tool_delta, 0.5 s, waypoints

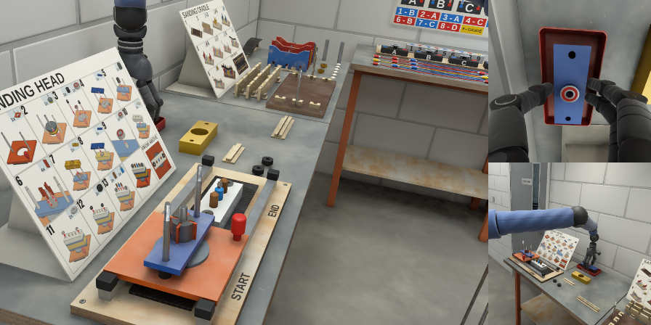R -246 473 1147, 0 100 -1, 96 -1 -27, 59, tips 0 -41 176, 15 40 177, -15 41 178. Base. Camera 521, 4 44 90, 99 -10 0

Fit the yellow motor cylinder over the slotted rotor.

R511537434500500499501t500499501i500500501m500499500 B500500500
